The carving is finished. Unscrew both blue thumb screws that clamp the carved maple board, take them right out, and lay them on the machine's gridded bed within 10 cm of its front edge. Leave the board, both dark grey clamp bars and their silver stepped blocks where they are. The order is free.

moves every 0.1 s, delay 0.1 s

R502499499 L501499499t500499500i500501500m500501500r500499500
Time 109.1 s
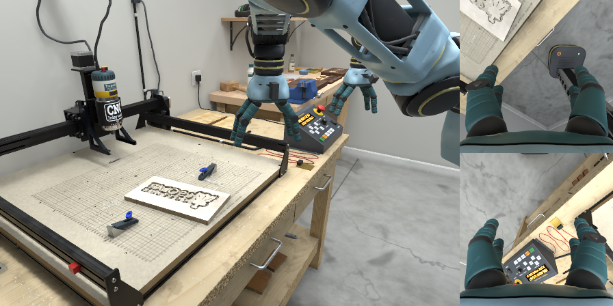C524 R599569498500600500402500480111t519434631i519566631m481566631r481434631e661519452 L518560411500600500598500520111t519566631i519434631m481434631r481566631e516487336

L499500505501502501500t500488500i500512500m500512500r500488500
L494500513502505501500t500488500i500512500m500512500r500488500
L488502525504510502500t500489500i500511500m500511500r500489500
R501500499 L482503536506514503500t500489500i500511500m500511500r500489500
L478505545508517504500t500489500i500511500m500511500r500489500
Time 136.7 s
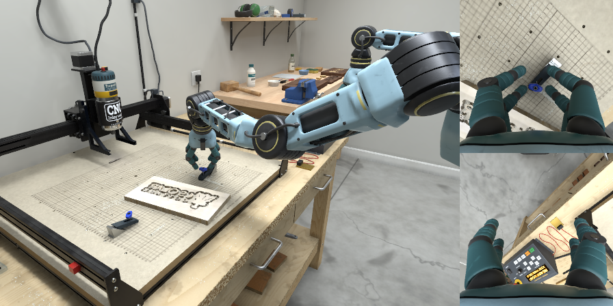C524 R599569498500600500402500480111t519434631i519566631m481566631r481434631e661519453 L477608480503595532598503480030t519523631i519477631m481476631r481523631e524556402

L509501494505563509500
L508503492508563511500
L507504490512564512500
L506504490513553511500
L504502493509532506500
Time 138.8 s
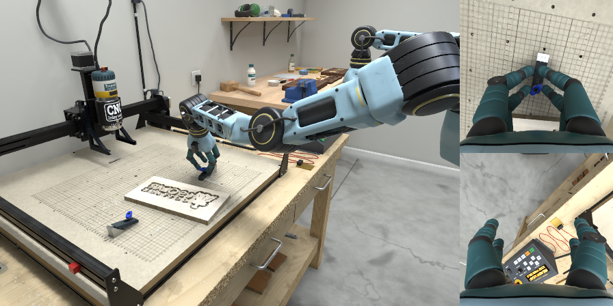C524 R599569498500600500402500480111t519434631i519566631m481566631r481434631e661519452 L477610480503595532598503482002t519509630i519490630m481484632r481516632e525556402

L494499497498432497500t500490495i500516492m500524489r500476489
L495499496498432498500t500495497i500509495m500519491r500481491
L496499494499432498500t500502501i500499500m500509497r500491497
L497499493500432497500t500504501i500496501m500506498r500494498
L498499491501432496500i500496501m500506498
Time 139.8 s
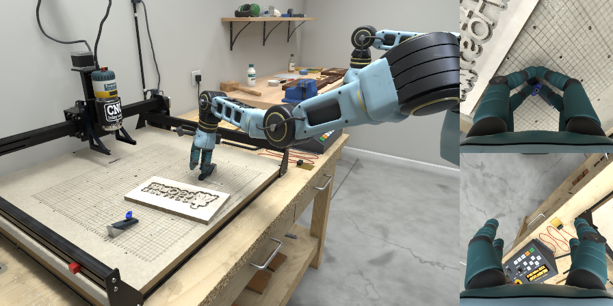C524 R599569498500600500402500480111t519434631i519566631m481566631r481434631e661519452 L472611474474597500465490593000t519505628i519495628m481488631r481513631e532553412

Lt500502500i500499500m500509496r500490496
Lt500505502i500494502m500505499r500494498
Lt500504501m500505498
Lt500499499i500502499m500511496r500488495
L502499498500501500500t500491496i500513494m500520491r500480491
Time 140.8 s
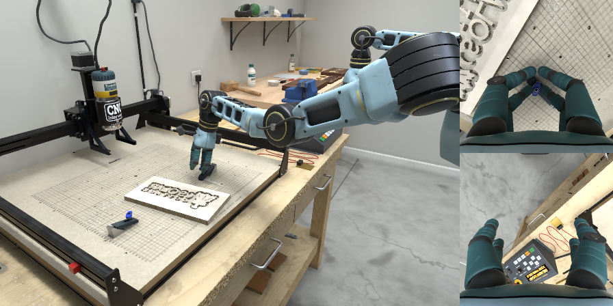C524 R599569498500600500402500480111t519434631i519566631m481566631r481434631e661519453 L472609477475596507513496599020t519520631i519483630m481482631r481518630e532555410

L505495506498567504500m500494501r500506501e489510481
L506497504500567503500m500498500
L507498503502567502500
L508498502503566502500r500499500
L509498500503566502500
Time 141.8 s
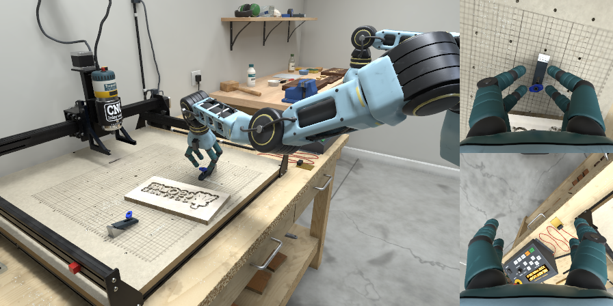C524 R599569498500600500402500480111t519434631i519566631m481566631r481434631e661519452 L479608479510594533584510447031t519524631i519476631m481477631r481523631e522554402

L506505488517565513500
L504503490515549509500
L502501493509527505500
hold
hold
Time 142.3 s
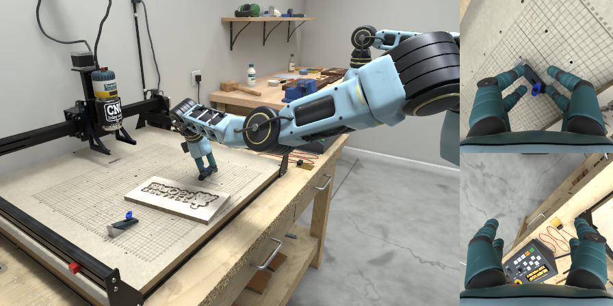C524 R599569498500600500402500480111t519434631i519566631m481566631r481434631e661519452 L480610476523590538522533408031t519524631i519476631m481477631r481523631e520553399

hold
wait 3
L502499498
hold
hold
L503498498500499500500t500499500i500502500m500502500r500497500
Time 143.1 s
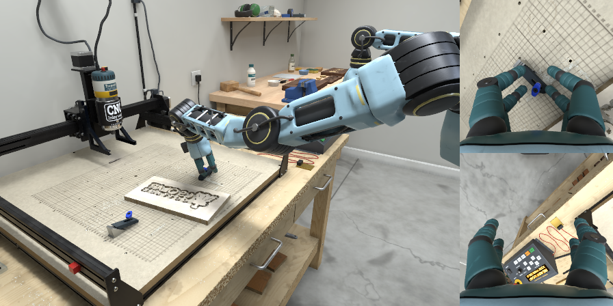C524 R599569498500600500402500480111t519434631i519566631m481566631r481434631e661519452 L480610476523590538523533408031t519524631i519476631m481477631r481523631e520553399

L503498499499498499500t500496500i500504500m500504500r500495500
L502498500498494499500i500504500r500495500
L501498501495488498500t500496500i500504500m500504500r500495500
L501498504490470495500t500496500i500504500m500504500r500495500
L500498507486452491500t500496500i500504500m500504500r500495500
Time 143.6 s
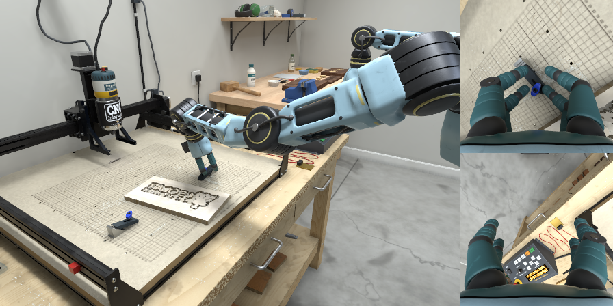C524 R599569498500600500402500480111t519434631i519566631m481566631r481434631e661519452 L480610477520591535539526412021t519518631i519482631m481482631r481517631e521553400

L498498508487440488500t500496500i500504500m500504500r500495500
L495497506489437488500t500496501i500504501m500501501r500499500
L494498504494436489500t500496500i500504500m500499500
L494498502496435492500t500495500i500505500
L494499500498435494500t500498499i500504499m500506498r500493498
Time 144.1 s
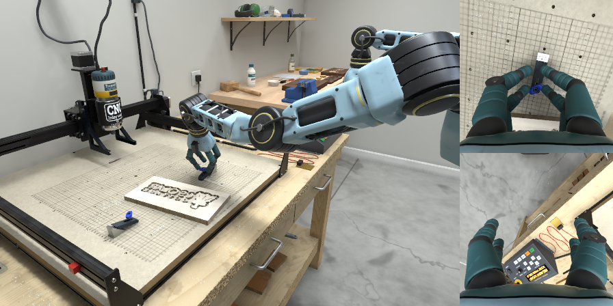C524 R599569498500600500402500480111t519434631i519566631m481566631r481434631e661519452 L477610480503595532598502483008t519512631i519487631m481480632r481517632e524556402

L494499499499435496500t500491496i500515493m500520493r500481492
L495499497499435498500t500484491i500525485m500532484r500469483
L495499496498435498500t500482489i500528481m500537479r500463477
L496499495499435498500t500487493i500520487m500531483r500470482
L497498493499435497500t500494497i500511493m500521490r500479489
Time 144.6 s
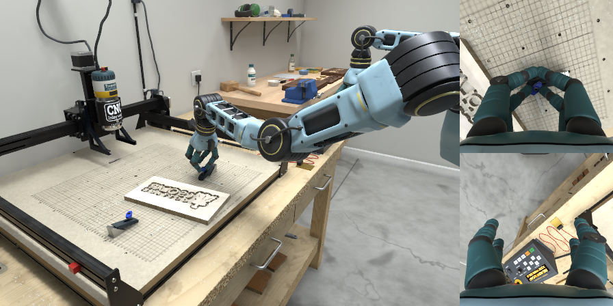C524 R599569498500600500402500480111t519434631i519566631m481566631r481434631e661519452 L473610478480596520566498575000t519506628i519496627m481486630r481512630e529559405

L498498491501435497500t500501500i500502499m500511496r500488495
L499499491503435497500t500506502i500493502m500503499r500496499
L502499490506436498500t500506502m500503499r500496499
L503499490507440499500
L503499492506458499500t500492497i500510495m500518493r500481492
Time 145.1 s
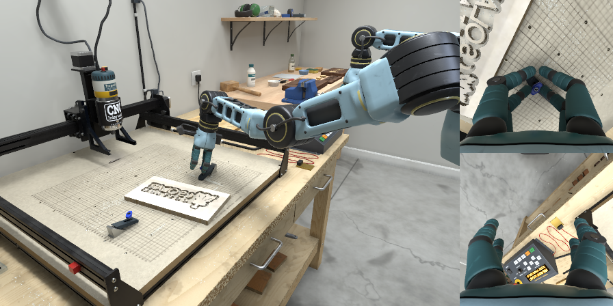C524 R599569498500600500402500480111t519434631i519566631m481566631r481434631e661519452 L472610475474597501472491596006t519512630i519490629m481484631r481514631e532554412

L503499495503479500500t500482490i500525485m500530483r500469481
Lt500479488i500529480m500535477r500463475
Lt500486492i500521486m500531481r500467479
Lt500493496i500512492m500522488r500475486
Lt500499499i500503498m500513494r500484492
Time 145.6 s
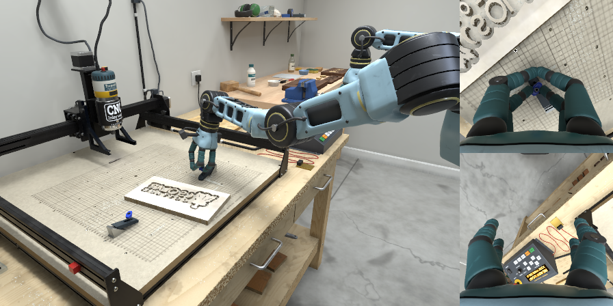C524 R599569498500600500402500480111t519434631i519566631m481566631r481434631e661519452 L473611474474597499455489589000t519507627i519496626m481488630r481512631e533554412

L501497499499508500500t500502500i500500499m500510496r500486494
L500496502496529500500t500507502i500493502m500504498r500494497
L500494505493549501500t500514503i500483504m500495500r500505499
L501493506493560502500t500516503i500480504m500490501r500510500
L503494506495563503500t500511502m500489502r500511501
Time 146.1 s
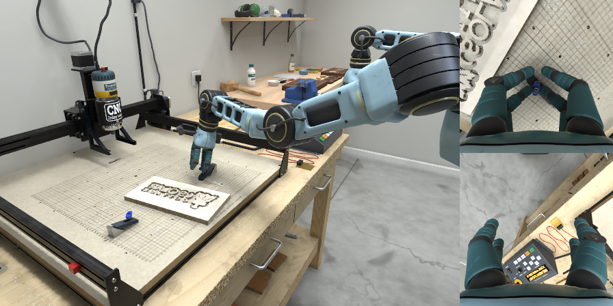C524 R599569498500600500402500480111t519434631i519566631m481566631r481434631e661519453 L472609476474597505503495600022t519521630i519482629m481483630r481517630e532555410

L504495506497563504500t500504501i500493502m500493502r500507501e492511483
L505497505499564504500
L506498504501564503500
L508499503503564502500t500499500
L508498502503564502500i500501500
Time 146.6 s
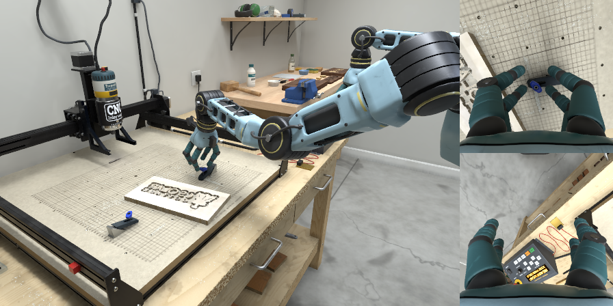C524 R599569498500600500402500480111t519434631i519566631m481566631r481434631e661519452 L474608479485596525586500551033t519524631i519475631m481476632r481523631e528559403

L508498500503564503500
L509498499502563504500t500499500i500501500
L509499497503563506500
L509501495505563508500
L509503492508564511500
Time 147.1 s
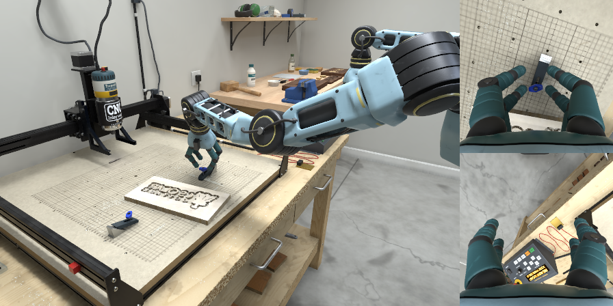C524 R599569498500600500402500480111t519434631i519566631m481566631r481434631e661519452 L478609479509594532589508454030t519523631i519476631m481476632r481523631e523554402

L508504490512564512500
L506504490513555511500
L504502493509534507500
L502500496504515503500
hold
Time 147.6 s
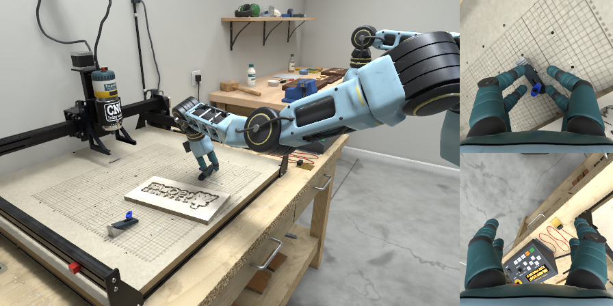C524 R599569498500600500402500480111t519434631i519566631m481566631r481434631e661519453 L480610477520591536536527411030t519523631i519476631m481476632r481523631e521554400

hold
hold
L502498499500498500500t500495500i500506500m500507500r500494500
L502498499499495499500
L501498501496487498500t500495500i500506500m500507499r500494500
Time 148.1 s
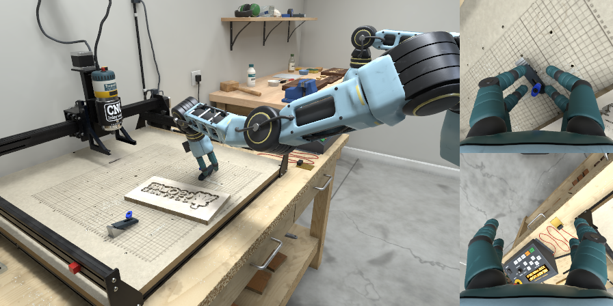C524 R599569498500600500402500480111t519434631i519566631m481566631r481434631e661519452 L480610477520591536538526411023t519520631i519480631m481481632r481520631e521554400

L500498502493476496500t500495500i500506500m500507499r500494500
L499498505490459492500t500495500i500506500m500506500r500494500
L497498506489445489500t500495500i500506500m500505500r500494500
L495498505491436488500t500495500i500506500m500500499r500499500
L494499503494433489500t500497498i500504498m500507497r500494497
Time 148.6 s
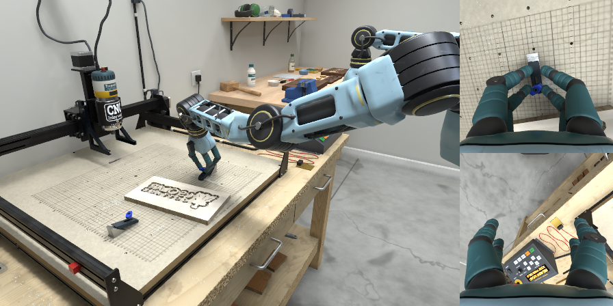C524 R599569498500600500402500480111t519434631i519566631m481566631r481434631e661519453 L478610479510594532587507452007t519512631i519489631m481484632r481515632e523553403

L493499501497432492500t500493496i500512494m500517493r500484493
L494499499498431495500t500488494i500519489m500525488r500476488
L494499497498431497500t500486492i500522486m500531483r500470483
L495499495498432498500t500489494i500518489m500528485r500472485
L496499494499432498500t500496498i500508496m500519492r500482492
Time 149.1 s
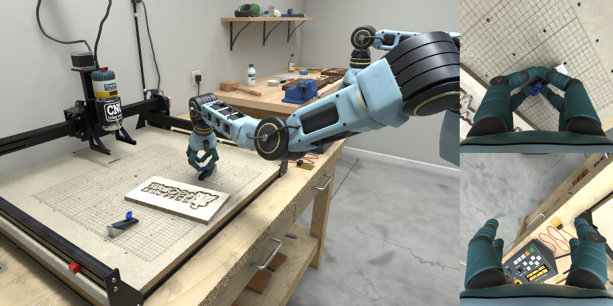C524 R599569498500600500402500480111t519434631i519566631m481566631r481434631e661519453 L474610479486596525584499554000t519507628i519496627m481487631r481513631e528559403

L497498492499432498500t500503501i500498501m500509497r500491497
L499499491501432497500t500506502i500494502m500505498r500495498
L500499490503432497500
L502499489506432497500t500499500i500501499m500511496r500488495
L504499490507436498500t500488494i500517491m500524488r500474487
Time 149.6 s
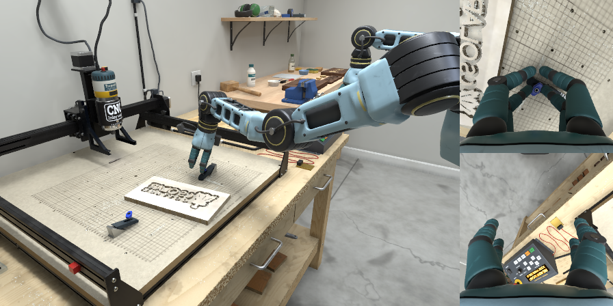C524 R599569498500600500402500480111t519434631i519566631m481566631r481434631e661519453 L472610475474597505493493600004t519512630i519492629m481487631r481515632e532555410

L504499492505456499500t500479488i500528480m500535477r500463476
L504499495502478500500i500525482m500536476r500463475
Lt500489494i500517489m500528483r500470482
L502498498t500495498i500508495m500520490r500478489
Lt500502501i500499500m500510496r500487495
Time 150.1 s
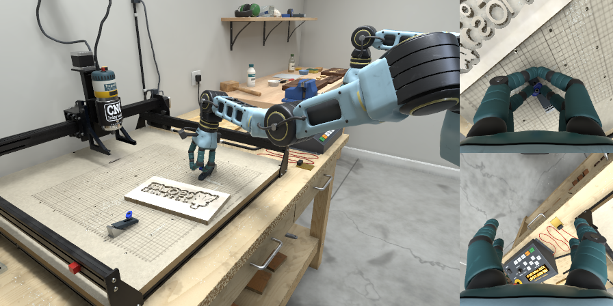C524 R599569498500600500402500480111t519434631i519566631m481566631r481434631e661519452 L473610474474597499455489589000t519507627i519497626m481489630r481513631e533553412

Lt500507502i500491503m500503499r500495498
L502498500500507500500t500507502m500503499r500495498
L501496502497527500500t500507502i500490503m500499500r500499499
L500495505494547501500t500509501i500487502m500493500r500505499
L500494507493559503500t500510501i500487502m500490500r500509499
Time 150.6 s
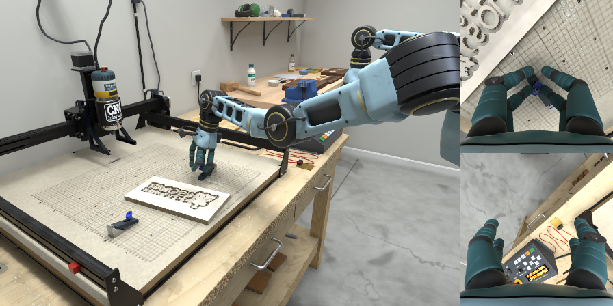C524 R599569498500600500402500480111t519434631i519566631m481566631r481434631e661519453 L472610475475597503482493598016t519517630i519485630m481485631r481515631e532554411

L502494507494562504500r500508500e493509487
L504495506497563504500t500503501e491512483
L505496505499564504500i500498500e490511482
L506497504501564503500e490507483
L507498502502564502500e489501487
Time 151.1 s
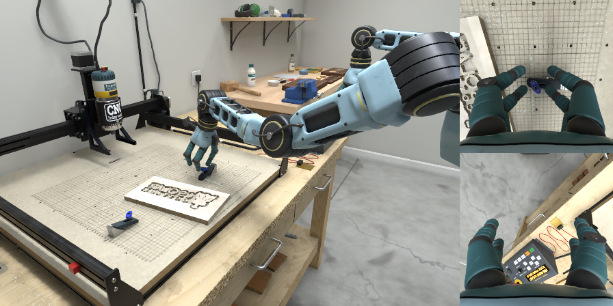C524 R599569498500600500402500480111t519434631i519566631m481566631r481434631e661519452 L474608479482596523580500561032t519524631i519476631m481477631r481523631e528559404

L508498501503564502500t500499500i500501500e488495491
L508498500503564502500
L509498499503563503500
L509499497503563505500
L509500495504563509500
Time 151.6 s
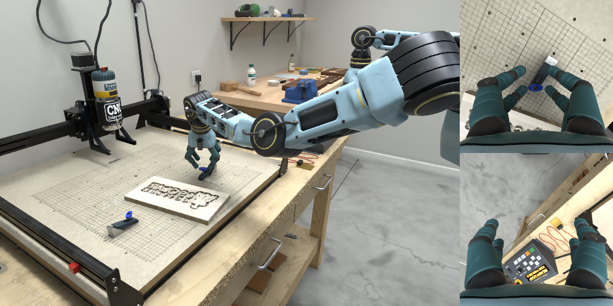C524 R599569498500600500402500480111t519434631i519566631m481566631r481434631e661519452 L478608480507594532594505465030t519523631i519477631m481477631r481523631e523555402

L509502493507564511500
L508504491512564512500
L506504490513557511500
L504503492510537507500
hold
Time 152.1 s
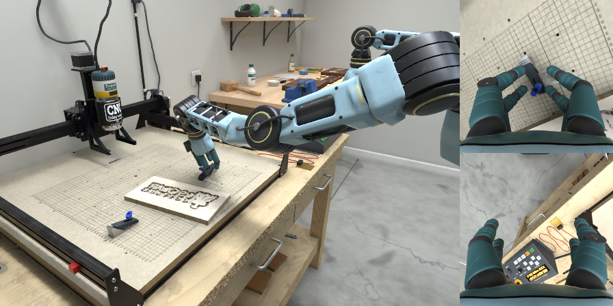C524 R599569498500600500402500480111t519434631i519566631m481566631r481434631e661519453 L480610477520591535539526412030t519523631i519477631m481477631r481523631e521553400

hold
hold
hold
L503498499t500494500i500504500m500504500r500495500
L503498499500499500500
L503498499500498500500t500494500i500504500m500504500r500495500
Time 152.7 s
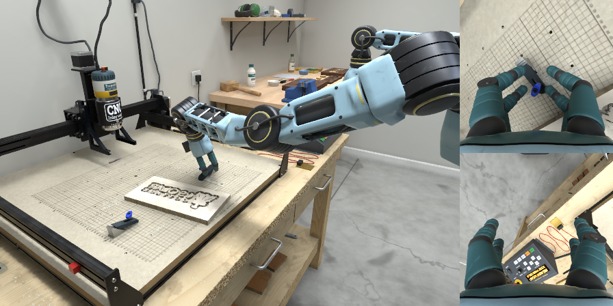C524 R599569498500600500402500480111t519434631i519566631m481566631r481434631e661519453 L480610477521591536536527411025t519520631i519478631m481479631r481521631e521553400

L502498499499496500500t500494499i500504500m500504500r500495500
L502499500497492499500t500494499i500504500m500504500r500495500
L501499501495486498500t500495500i500504500m500504500r500495500
L500498503493477496500t500496500i500504500m500504500r500495500
L499498504492469494500i500504500m500504500r500499500
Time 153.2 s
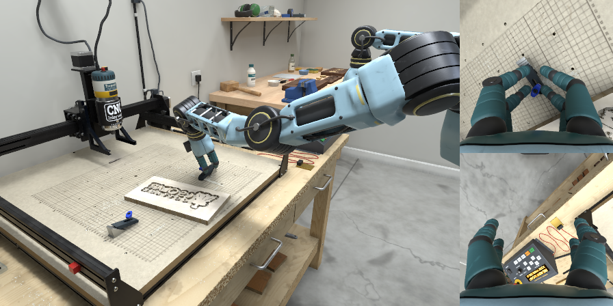C524 R599569498500600500402500480111t519434631i519566631m481566631r481434631e661519452 L480610478517593534552520417010t519511631i519485631m481484631r481514631e521553401

L497498505492456491500i500504500m500499500r500500499
L496498505492446490500i500504500r500500499
L495498504494439490500t500499500i500502500m500504499r500495499
L494498502497441492500t500493497i500510496m500514495r500485495
L496499501499458495500t500487493i500519490m500524489r500475488
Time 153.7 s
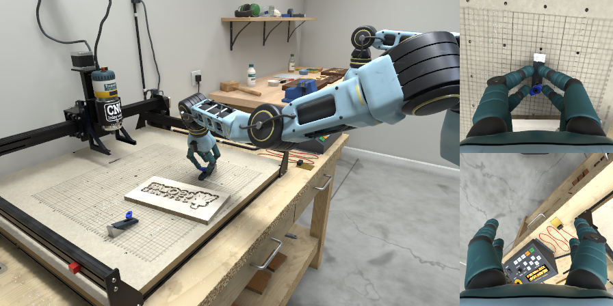C524 R599569498500600500402500480111t519434631i519566631m481566631r481434631e661519453 L477610480504595532598502480001t519508630i519491630m481484631r481515632e524555403

Lt500485492i500522487m500529485r500470484
Lt500490495i500515491m500524489r500476488
Lt500497499i500505497m500512495r500487495
Lt500503501i500496501m500503499r500496499
L502498498t500504501
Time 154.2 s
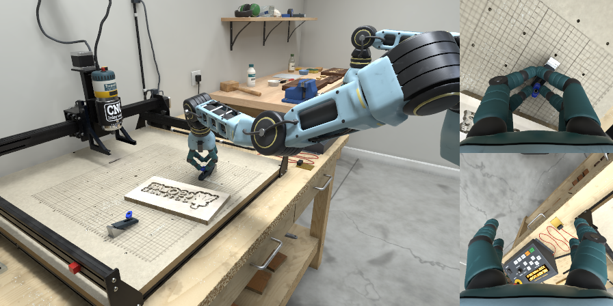C524 R599569498500600500402500480111t519434631i519566631m481566631r481434631e661519452 L476610480500595532600500498000t519505629i519493629m481487630r481512631e525556402

L502496498t500503501m500504499
L502494498t500497499i500505498m500510497r500489496
L502490499t500493497i500509495m500515494r500485493
L502487499t500495498i500508497m500513495r500487494
L501483499t500499500i500501500m500508497r500492497
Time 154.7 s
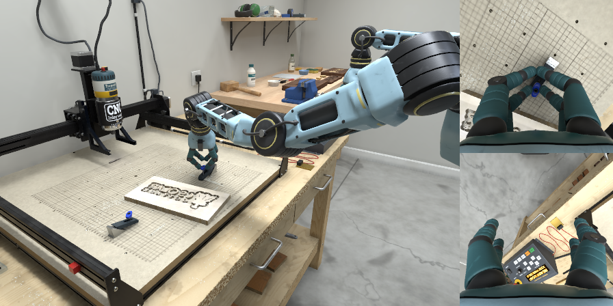C524 R599569498500600500402500480111t519434631i519566631m481566631r481434631e661519453 L476608480500595532600501498000t519506629i519493628m481487631r481512631e524556402

L501482498t500502501i500497502m500504499r500496499
L501483498i500497501
L502487498
L502492499t500497499i500504498m500509496r500491496
L502496499i500506498m500510496r500489496
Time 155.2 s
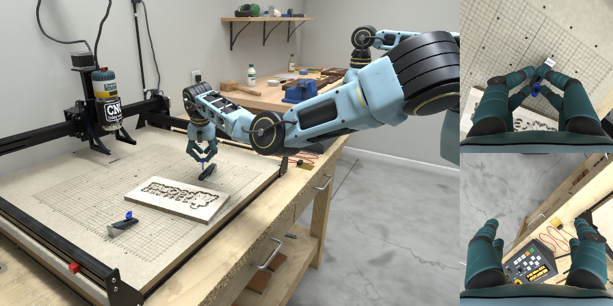C524 R599569498500600500402500480111t519434631i519566631m481566631r481434631e661519453 L476601480500595532600501498001t519507630i519491629m481486631r481512631e524555402

Lt500496499r500490496
Lt500500501i500500501m500505498r500494497
Lt500501501i500499501m500504499r500496499
L503499498501499500500t500501500r500495498
L511499495506498500500t500497498i500504498m500509497r500491496
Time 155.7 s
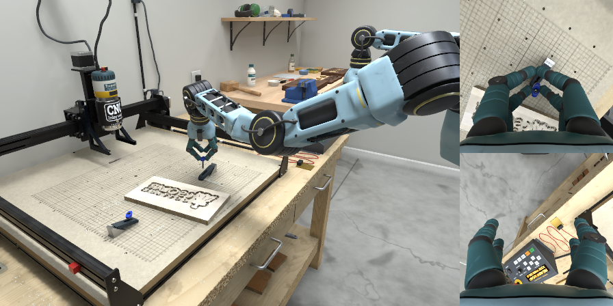C524 R599569498500600500402500480111t519434631i519566631m481566631r481434631e661519452 L476601480500595533600500499000t519507630i519492630m481486631r481513631e524556401

L522500491512497500500
L535503485519495500500t500498499r500491497
L543506480523494500500t500501501i500499501m500504499r500496499
L544510477523494500500
L539513477519495501500i500499500
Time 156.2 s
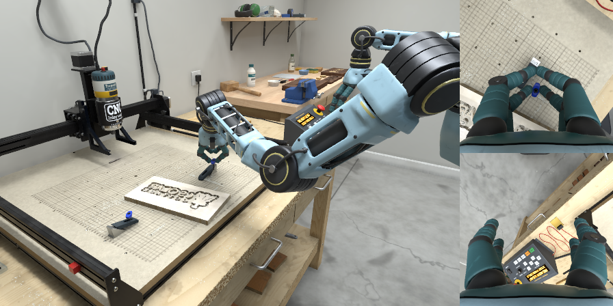C524 R599569498500600500402500480111t519434631i519566631m481566631r481434631e661519452 L491603475496582557600501506000t519507630i519492630m481486631r481512631e534577381

L529515480513496500500t500498499i500503498m500508497r500491497
L520516484507497500500
L512514485503499500500t500498499r500492497
L507512486e506504483
L503509487t500501500i500499500m500505498r500496498
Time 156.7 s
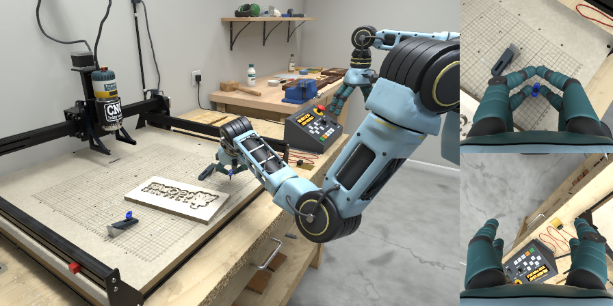C524 R599569498500600500402500480111t519434631i519566631m481566631r481434631e661519452 L499609467493574566599500510000t519506630i519492629m481486631r481512631e545584368

L502508488
L502508491
L502507494t500498499i500503499m500508497r500492497
L501505496
L501503497
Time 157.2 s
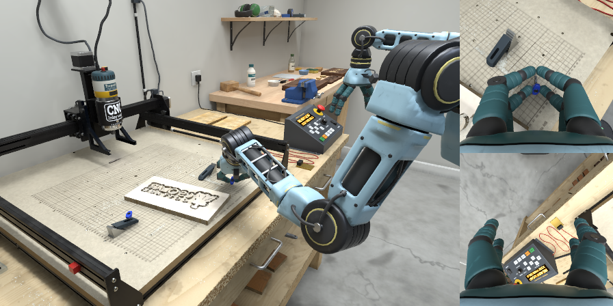C524 R599569498500600500402500480111t519434631i519566631m481566631r481434631e661519452 L500612464493574566599500510000t519507629i519492629m481487631r481512631e546584364

hold
Lt500500501i500499501m500504499r500495499
hold
Lt500499500i500501500m500506498r500493498
Lt500498499i500503499m500508497r500492497
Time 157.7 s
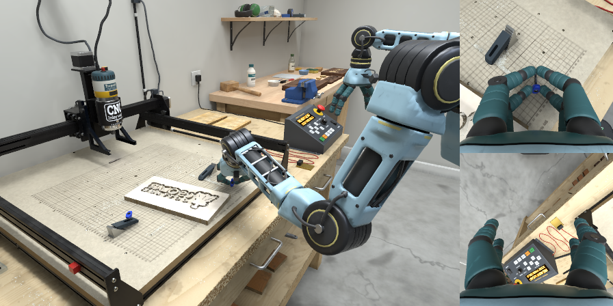C524 R599569498500600500402500480111t519434631i519566631m481566631r481434631e661519452 L500613463493575566599500510000t519507630i519491630m481486631r481512631e546584364

hold
hold
L501500500t500501500i500499500m500505498r500496498
hold
Lt500499499i500501499m500507497r500494497
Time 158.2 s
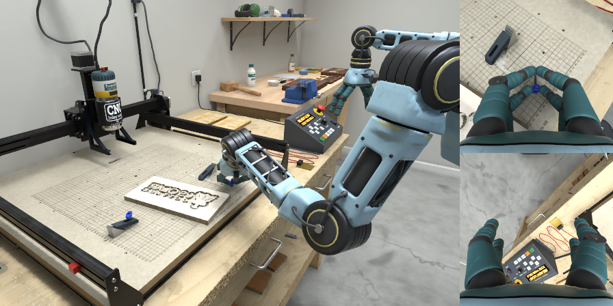C524 R599569498500600500402500480111t519434631i519566631m481566631r481434631e661519452 L500613463493575566599500510000t519507630i519492629m481486631r481512631e546584364

L500499500t500498499i500503499m500508497r500492497
Li500503499
hold
Lt500501501i500499501m500504499r500495499
Lt500503501i500497501m500502499r500497499
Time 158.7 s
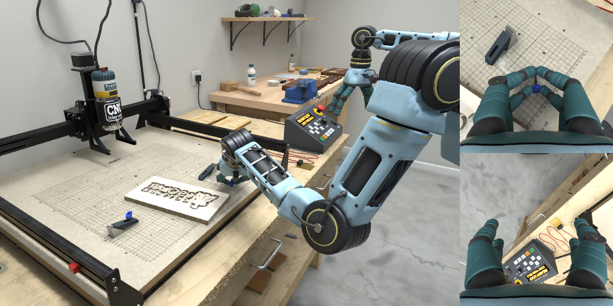C524 R599569498500600500402500480111t519434631i519566631m481566631r481434631e661519452 L499613464493575566599500510000t519507630i519492629m481487631r481512631e545584364

Lt500512502i500489502m500494500r500506500
Lt500521501i500480501m500485500r500516500
Lt500522500i500479501m500483500r500519500
hold
Lm500493500
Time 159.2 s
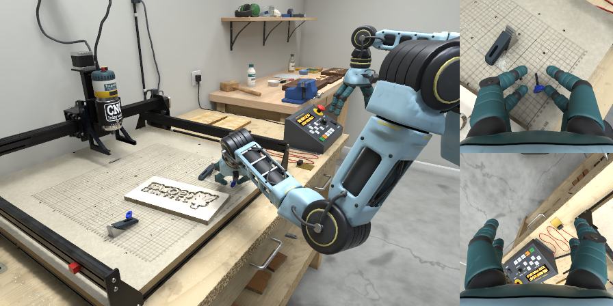C524 R599569498500600500402500480111t519434631i519566631m481566631r481434631e661519452 L499613464493575566599500510040t519529631i519473631m481473631r481527631e545584364

Lt500502500
hold
hold
L502498499
L501495499
